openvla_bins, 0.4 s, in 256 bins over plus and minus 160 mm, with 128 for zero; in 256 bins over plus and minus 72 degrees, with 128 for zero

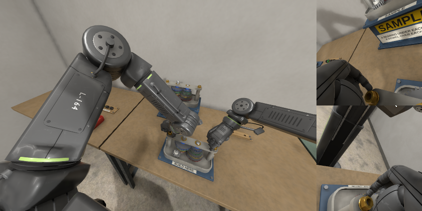R 252 185 470, 0 78 62, -88 29 -36, 17, tips 13 19 105, 12 60 105, 6 36 62, -8 34 55, -18 33 50. L 60 138 531, 1 78 62, 47 55 -70, 16, tips 12 -19 104, 13 -60 105, 5 -37 63, -8 -34 56, -18 -33 50. Base. Camera 577, 0 -79 -62

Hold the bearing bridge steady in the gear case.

128 130 128 128 128 128 55 128 128 128 128 128 128 128 128 128 128 128 128 128 128 128 128 128 128 128 128 128 58 128 129 129 128 128 128 128 128 128 128 128 128 128 128 128 128 128 128
